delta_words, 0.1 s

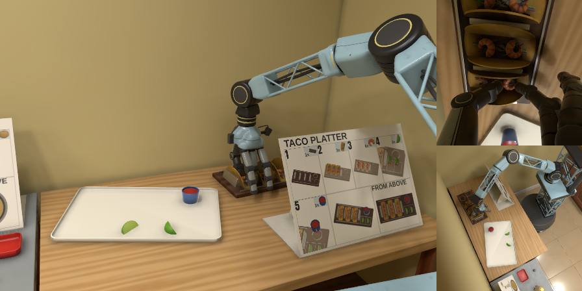R 105 554 1152, 1 100 -1, 49 -1 -87, 23, tips 0 -25 176, 30 103 172, 0 22 178, -30 104 172. Camera 1461, 1 37 93, 100 -4 0

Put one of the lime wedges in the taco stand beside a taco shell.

R up 5 open 1t500499500i500518488m500501500r500516489
